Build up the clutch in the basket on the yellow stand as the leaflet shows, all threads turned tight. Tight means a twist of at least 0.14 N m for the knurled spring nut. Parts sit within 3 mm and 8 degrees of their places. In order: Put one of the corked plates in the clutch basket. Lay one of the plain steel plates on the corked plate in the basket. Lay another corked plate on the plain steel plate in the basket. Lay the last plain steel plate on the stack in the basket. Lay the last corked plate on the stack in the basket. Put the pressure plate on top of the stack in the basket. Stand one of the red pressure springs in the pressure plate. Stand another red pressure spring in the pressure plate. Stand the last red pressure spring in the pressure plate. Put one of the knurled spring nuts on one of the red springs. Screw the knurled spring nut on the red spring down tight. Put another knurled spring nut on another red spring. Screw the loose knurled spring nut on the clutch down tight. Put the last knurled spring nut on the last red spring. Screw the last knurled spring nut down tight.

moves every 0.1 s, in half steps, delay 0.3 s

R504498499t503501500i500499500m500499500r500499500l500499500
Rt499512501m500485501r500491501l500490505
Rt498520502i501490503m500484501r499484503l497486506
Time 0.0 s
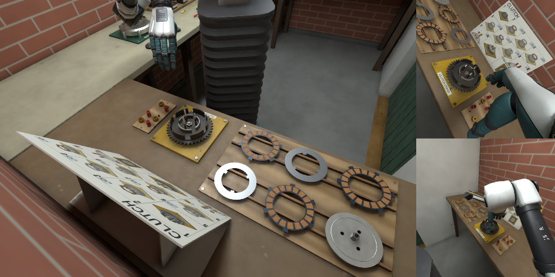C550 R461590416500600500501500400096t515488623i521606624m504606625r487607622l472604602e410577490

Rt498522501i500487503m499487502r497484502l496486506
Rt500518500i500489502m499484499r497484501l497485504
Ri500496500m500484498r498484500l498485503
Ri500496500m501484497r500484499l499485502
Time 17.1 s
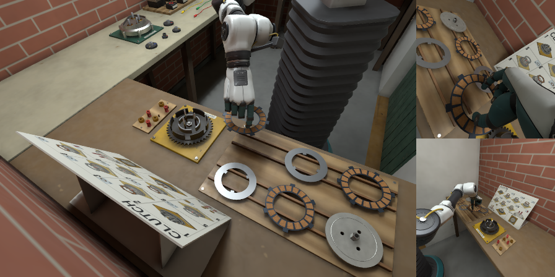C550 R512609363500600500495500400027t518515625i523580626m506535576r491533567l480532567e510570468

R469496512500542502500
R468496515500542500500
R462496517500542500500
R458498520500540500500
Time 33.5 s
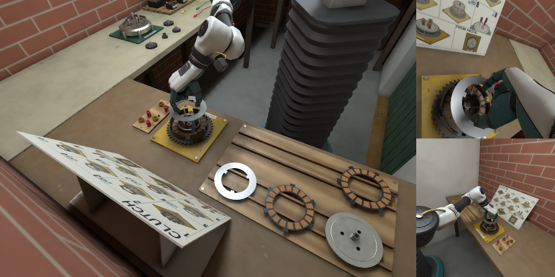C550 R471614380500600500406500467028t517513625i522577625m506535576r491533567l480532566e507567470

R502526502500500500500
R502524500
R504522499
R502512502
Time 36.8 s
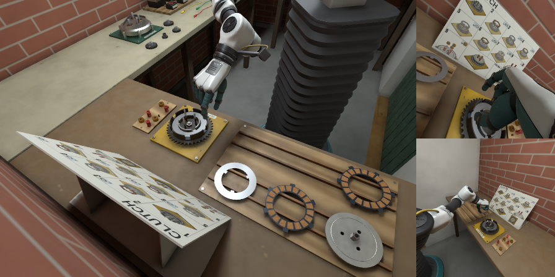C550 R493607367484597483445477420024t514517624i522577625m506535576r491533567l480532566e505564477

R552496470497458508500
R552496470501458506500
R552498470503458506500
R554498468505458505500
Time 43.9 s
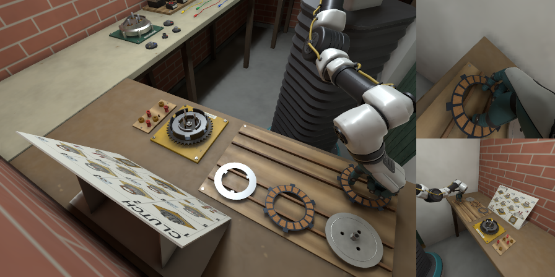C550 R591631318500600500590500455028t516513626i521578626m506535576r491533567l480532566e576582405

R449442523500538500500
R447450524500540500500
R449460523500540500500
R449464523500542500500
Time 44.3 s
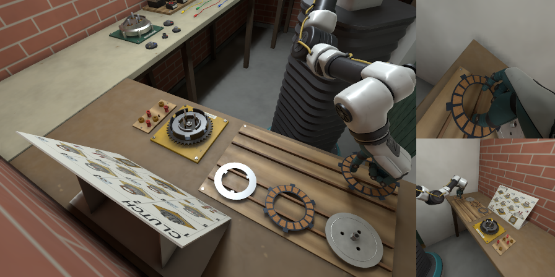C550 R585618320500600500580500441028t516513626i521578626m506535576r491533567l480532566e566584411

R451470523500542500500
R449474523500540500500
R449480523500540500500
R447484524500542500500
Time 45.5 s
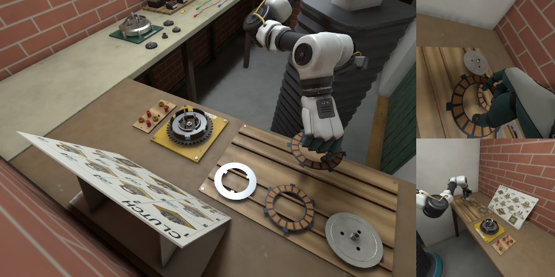C550 R552609332500600500508500400028t516513626i521578626m506535576r491533567l480532566e533575435

R448498521502542500500
R448498521502540500500
R448498521500540502500
R450498521500538502500
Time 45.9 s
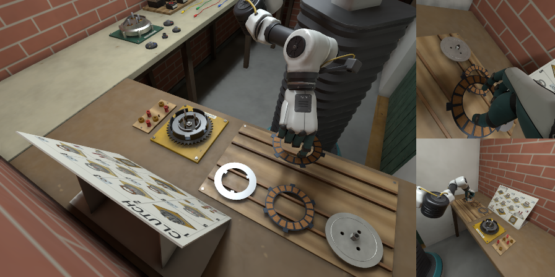C550 R542609337500600500479500402028t516513626i521578626m506535576r491533567l480532566e526567439

R460498518500534500500
R470496514500526500500
R485496508
hold
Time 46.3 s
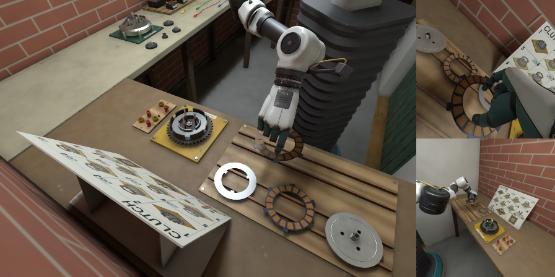C550 R532609340500600500455500411028t516513626i521578626m506535576r491533567l480532566e520558441

R502496502
hold
hold
R502496502500502500500
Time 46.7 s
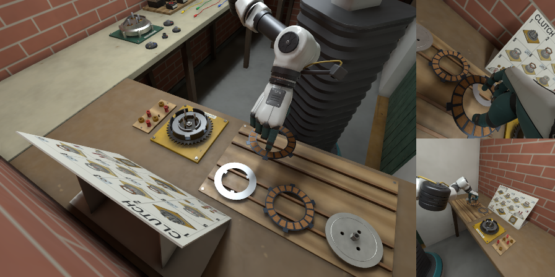C550 R529609341500600500450500413028t516513626i521578626m506535576r491533567l480532566e519555442

hold
hold
R502496500
hold
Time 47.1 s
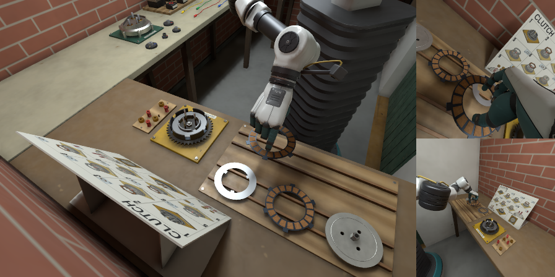C550 R529609341500600500449500414028t516513626i521578626m506535576r491533567l480532566e519555442

hold
hold
B502500497
B507501488
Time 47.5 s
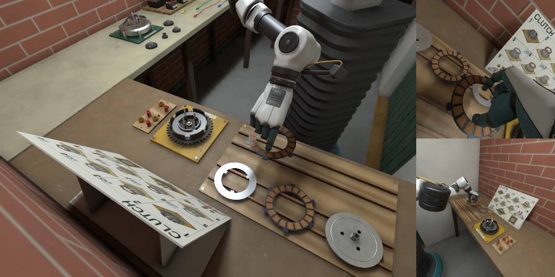C550 R529609341500600500449500414028t516513626i521578626m506535576r491533567l480532566e520555441

B514501475
B522501461
B530501449
B536501439
B540501431
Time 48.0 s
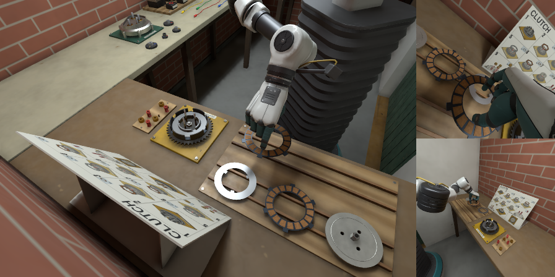C550 R524609344500600500445500416028t516513626i521578626m506535576r491533567l480532566e519556444

B543501426
B544501422
B544500422
B543500424
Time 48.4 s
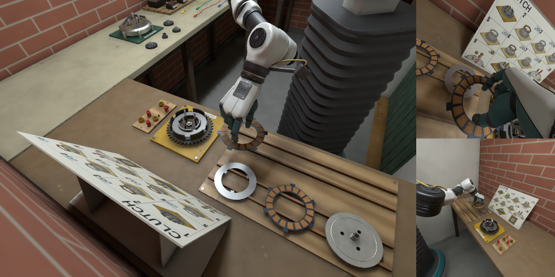C550 R505609351500600500431500428028t516513626i521578626m506535576r491533567l480532566e519556452

B541501429
B537501436
B531501446
B525501456
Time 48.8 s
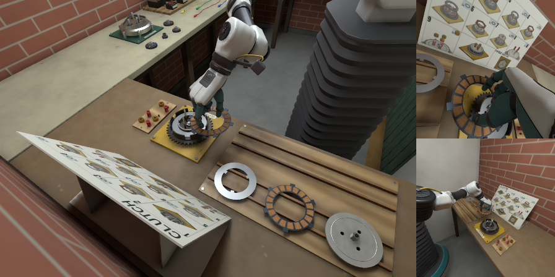C550 R484610366500600500416500445028t516513626i521578626m506535576r491533567l480532566e520555461

B517501469
B510501483
hold
hold
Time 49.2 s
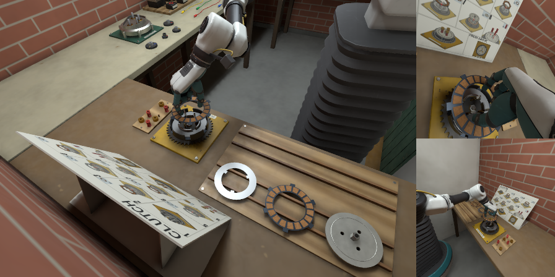C550 R472610378500600500409500458028t516513626i521578626m506535576r491533567l480532566e522555467

hold
hold
hold
hold
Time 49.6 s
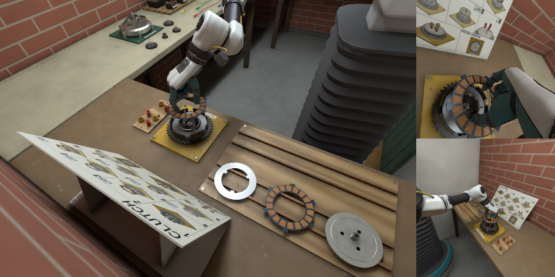C550 R471609380500600500408500460028t516513626i521578626m506535576r491533567l480532566e522555467

R499514496503500504500
R497532494503500506500
R501544494503500504500
R501538496503500504500
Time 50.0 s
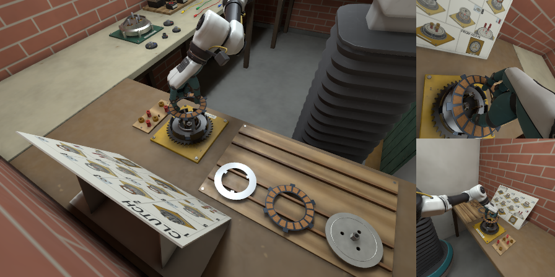C550 R471609380500600500408500460028t516513626i521578626m506535576r491533567l480532566e523558466

R502536498
R502532500
R502528500
R502524500
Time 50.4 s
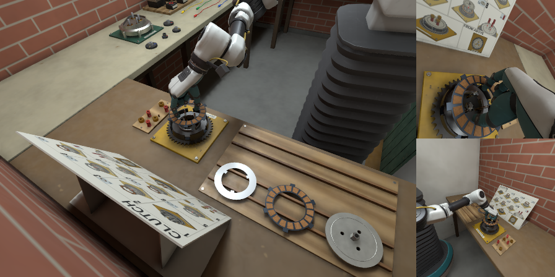C550 R470618379497600502408498460028t516513626i521578626m506535576r491533567l480532566e530574462

R502514500
hold
hold
R502496500
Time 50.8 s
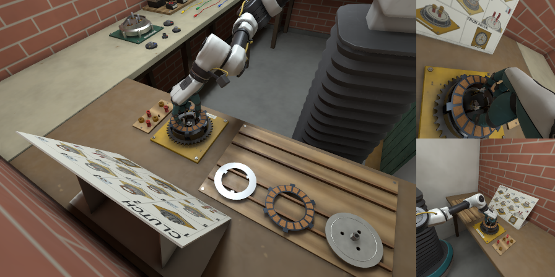C550 R470624379497600502408498460028t516513626i521578626m506535576r491533567l480532566e533578460

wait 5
R504496501
hold
hold
hold
Rt499494498i499500499
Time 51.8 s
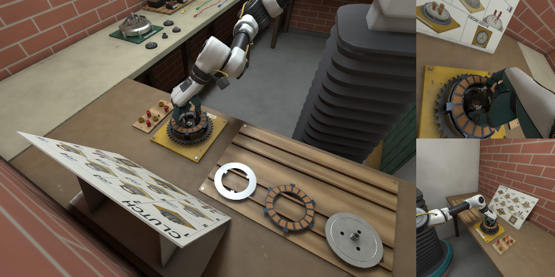C550 R470625379497600502408498460028t516513626i521578626m506535576r491533567l480532566e533578460

Rt499505498
Rt497505498i499501499
Rt498505499i500502500
Rt500501499i500501500
Ri501500501
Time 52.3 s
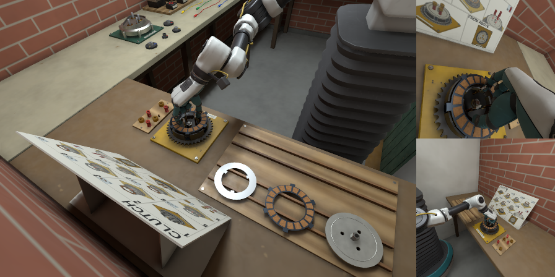C550 R470625379497600502408498460027t515514625i520577625m506535576r491533567l480532566e533578460

Rt502500500
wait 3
R502478500
R502458498
R507430493498502500500
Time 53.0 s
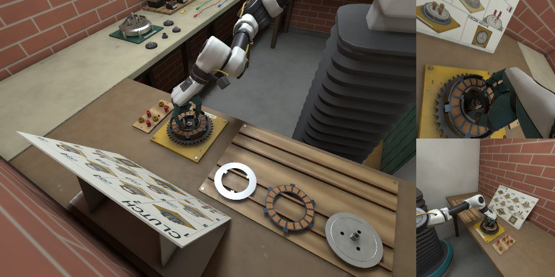C550 R470625379497600502408498460024t515517624i521578626m506535576r491533567l480532566e533578460

R516420484496506503500
R531432461491516507500
R544458441485526510500
R554480428482532513500
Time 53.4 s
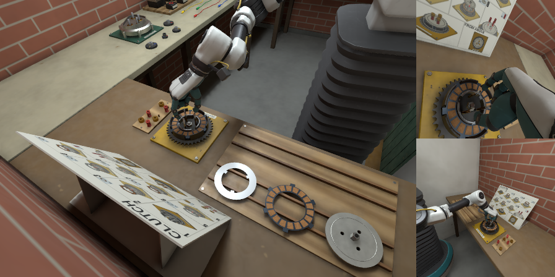C550 R471613378496600501408497462024t515517624i521578626m506535576r491533567l480532566e528571462

R556486425482532513500
R556490423482532513500
R556492423484532512500
R558494423487532506500
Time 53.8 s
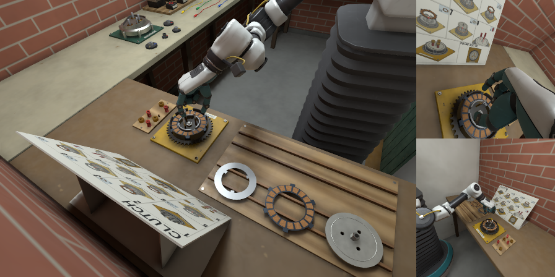C550 R480608365488599491403486481024t515517624i521578626m506535576r491533567l480532566e541590445

R559498419490534497500
R555512419496534488500
R552530422506532483500
R548546427511530480500
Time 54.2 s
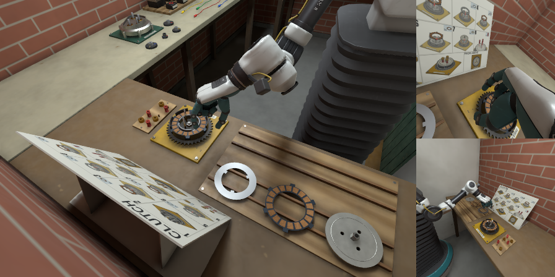C550 R491607350481597485402482505024t515517624i521578626m506535576r491533567l480532566e560599420

R547554431513528480500
R544560437513526480500
R537562446512522482500
R526556466509514489500
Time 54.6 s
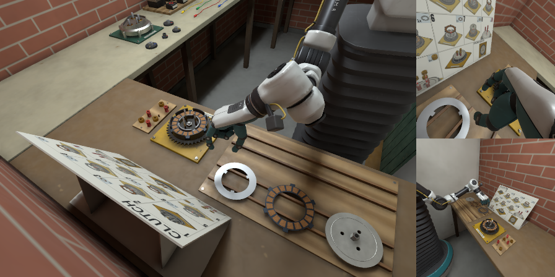C550 R501615335491599494403493525024t515517624i521578626m506535576r491533567l480532566e570592398

R514544486503508493500
R506526497
hold
hold
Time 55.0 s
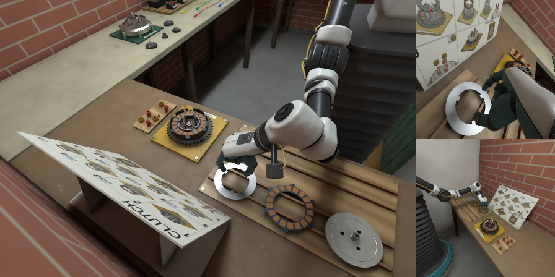C550 R507627327500600501406500535024t515517624i521578626m506535576r491533567l480532566e572585387

hold
hold
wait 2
R503498504
hold
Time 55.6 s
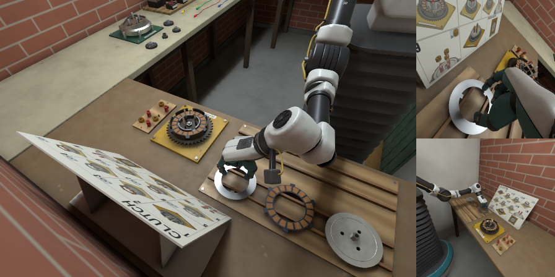C550 R507628327500600500407500536024t515517624i521578626m506535576r491533567l480532566e572585387

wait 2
R502512502500498500500
R502528502
R504536501500498502500
R502528502
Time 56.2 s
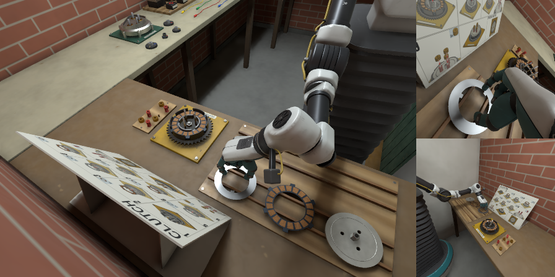C550 R507629327500600500407500536024t515517624i521578626m506535576r491533567l480532566e572585387

R504516501
R502504502
hold
hold
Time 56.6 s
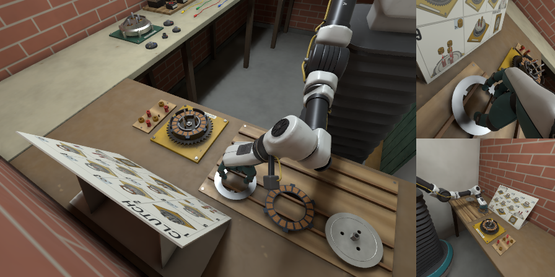C550 R507636327500600500406500535024t515517624i521578626m506535576r491533567l480532566e573586388

Rt500495500i500511499
hold
Rt500493500i500514499
Rt499487501i499516499
Rt499481501i499516499
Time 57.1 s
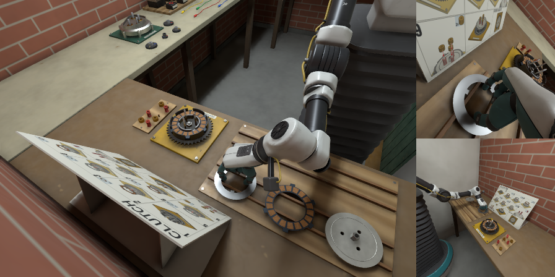C550 R507636327500600500406500535025t515518624i521581625m506535576r491533567l480532566e573586388

Rt498477500
Rt498474499i501516499
Ri503516499
hold
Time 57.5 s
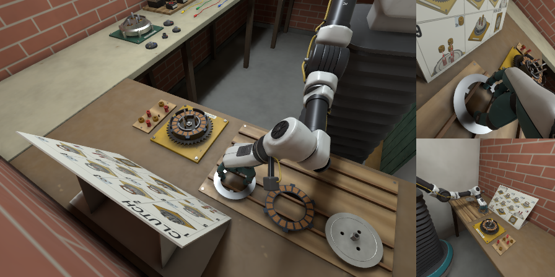C550 R507636327500600500406500535026t516517625i520582625m506535576r491533567l480532566e573586388

hold
hold
R502488502
R502474502
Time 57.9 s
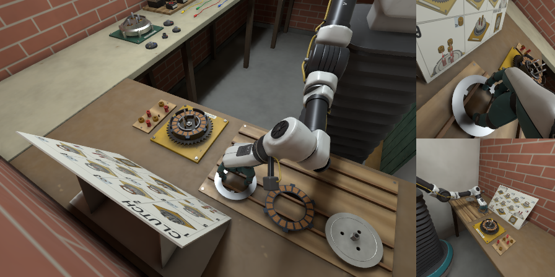C550 R507636327499600500406499535027t516514626i521579626m506535576r491533567l480532566e573586388

R502452502
R501436504500498500500
R489420522500490500500
R474416544500482500500
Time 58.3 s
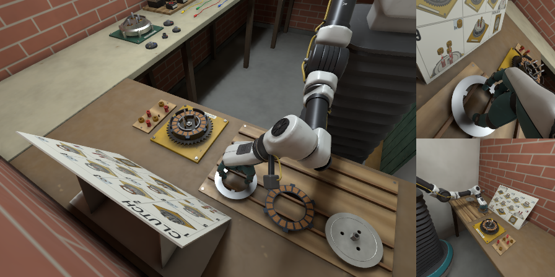C550 R507632327500600500406500535028t516514626i521578626m506535576r491533567l480532566e573586388

R459420566500474500500
R450432578500470500500
R444446587500464500500
R442460589500462500500
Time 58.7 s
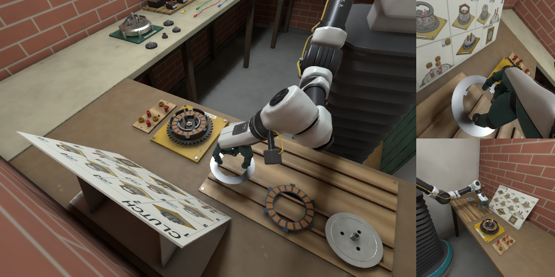C550 R502617334500600500403500524028t516514626i521578626m506535576r491533567l480532566e568589394

R438474594500462500500
R440486593500462500500
R442494593500462500500
R444496589500462500500
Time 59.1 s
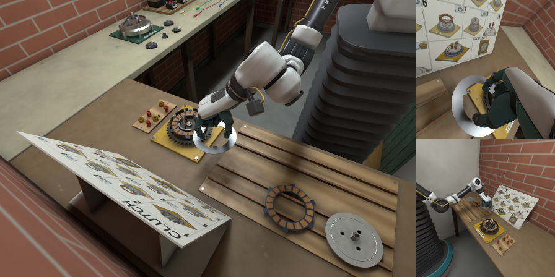C550 R489609352500600500400500499028t516514626i521578626m506535576r491533567l480532566e554593415

R451496580500466500500
R459496566500472500500
R464498558500476500500
R474508542500482500500
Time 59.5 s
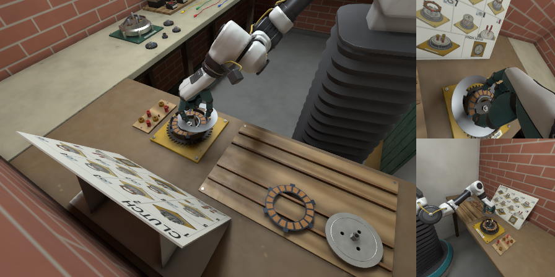C550 R477609370500600500404500474028t516514626i521578626m506535576r491533567l480532566e535584447

R482516529500488498500
R492514515500494498500
hold
hold
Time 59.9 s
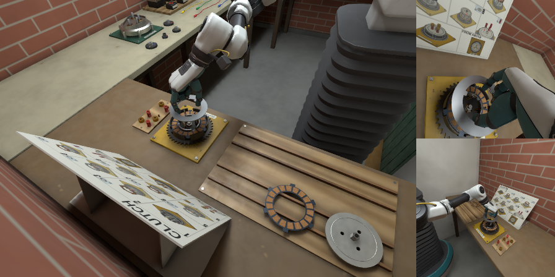C550 R472611379500600500408500461028t516514626i521578626m506535576r491533567l480532566e525564464

hold
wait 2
R498510500496498501500
R498524498492496499500
R498532500
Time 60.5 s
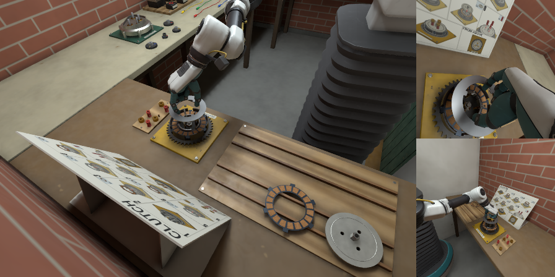C550 R471612380501600501408501460028t516514626i521578626m506535576r491533567l480532566e524562466

R500530500
R502528500
R504526497
R504524497
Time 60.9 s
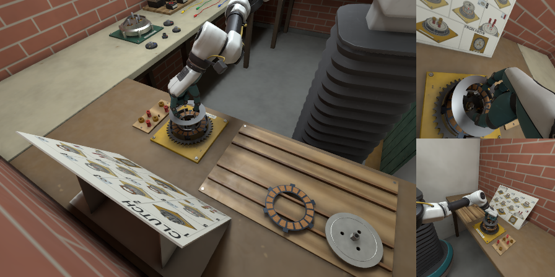C550 R470618380501600497409500458028t516514626i521578626m506535576r491533567l480532566e527566466

R502522500
R502512500
hold
R502496500
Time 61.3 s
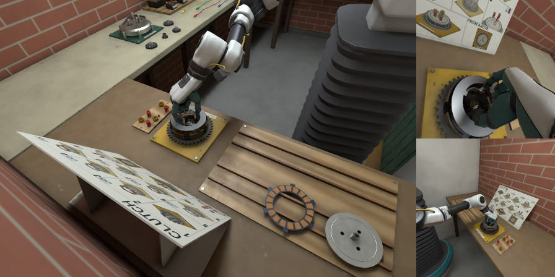C550 R470624380501600497409500458028t516514626i521578626m506535576r491533567l480532566e530573464

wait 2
Rt499504498i499499500
Rt497505498i499498500
Rt496504498i499497499
Rt498502499
Rt501500500i501500500
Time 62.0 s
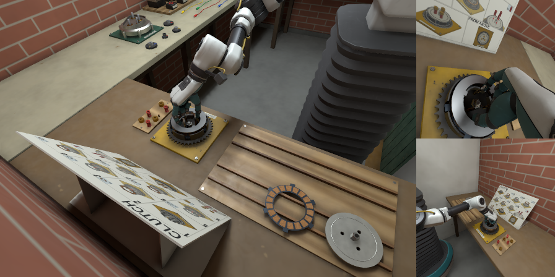C550 R470625380501600497409500458027t515515625i521579626m506535576r491533567l480532566e531574464

R502498500t502500500
Rt502500500
Ri500501500
hold
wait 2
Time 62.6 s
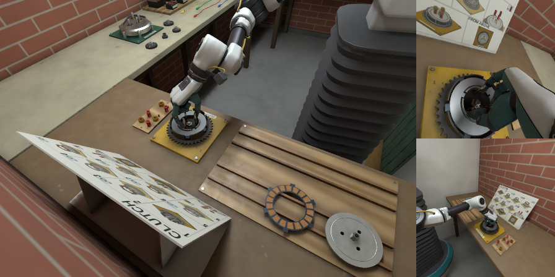C550 R470625380501600497409500458023t515518624i521578625m506535576r491533567l480532566e531574464

hold
hold
R504496497
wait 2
R502498500
hold
R502486500
R502466500
R505442495500498502500
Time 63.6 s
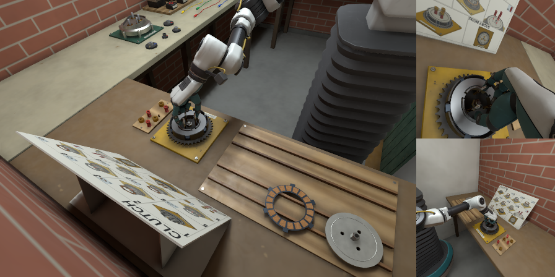C550 R470625379501600497409500458023t515518624i521578625m506535576r491533567l480532566e531574463

R512420488499492504500
R527424474497484508500
R543450460496474513500
R554478450494466515500
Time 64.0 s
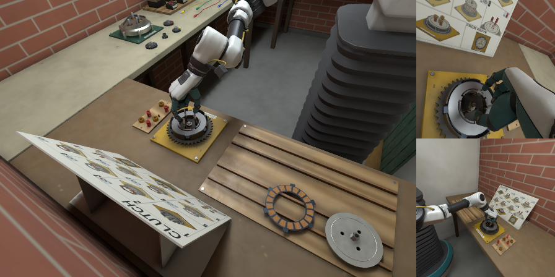C550 R471615379500600496410498457023t515518624i521578625m506535576r491533567l480532566e525563466

R555490446492464517500
R555492446493464519500
R555494446492464517500
R553494446492464517500
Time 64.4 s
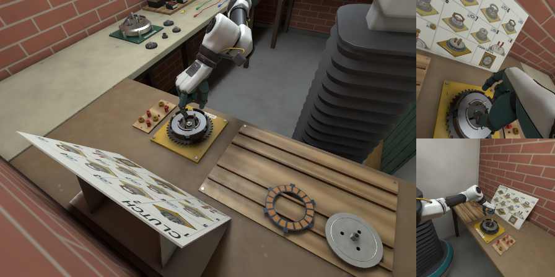C550 R480609370491599492422488439023t515518624i521578625m506535576r491533567l480532566e526564467

R553494446492464517500
R553494448493464519500
R553492446493464519500
R555494446494464517500
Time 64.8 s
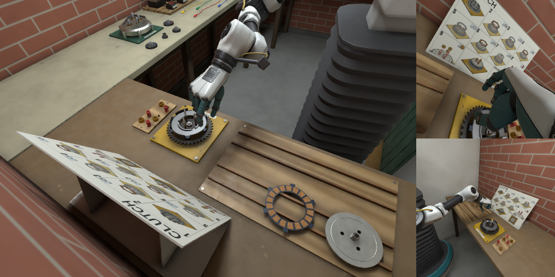C550 R490608359482597484441476423023t515518624i521578625m506535576r491533567l480532566e534578463

R555494444496464515500
R556496442500462512500
R556496442503460510500
R556496440507460505500
